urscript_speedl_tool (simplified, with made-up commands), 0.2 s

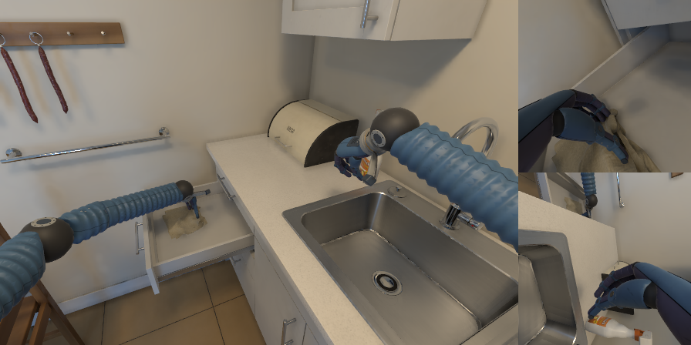R 275 370 610, 39 85 36, -67 0 74, 18, tips 15 25 144, 23 58 142, 6 58 142, -11 58 138. L -316 816 986, 14 99 8, 40 2 -92, 65, tips 15 -1 143, 23 -81 142, 6 -80 142, -10 -77 137. Camera 1457, 0 51 86, 100 0 0

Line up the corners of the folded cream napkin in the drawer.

right: speedl(in_tool([0.000, 0.000, 0.000, 0.00, 0.00, 0.00]), a=5)
right: rq_move(217)
right: set_thumb([0.000, 0.000, 0.000])
right: set_index([0.000, 0.000, 0.000])
right: set_middle([0.000, 0.000, 0.000])
right: set_ring([0.000, 0.000, 0.000])
left: speedl(in_tool([0.003, -0.001, -0.045, 0.00, 0.00, 0.00]), a=5)
left: rq_move(117)
left: set_thumb([0.000, 0.000, 0.000])
left: set_index([0.000, 0.000, 0.000])
left: set_middle([0.000, 0.006, 0.003])
left: set_ring([0.000, 0.009, 0.000])
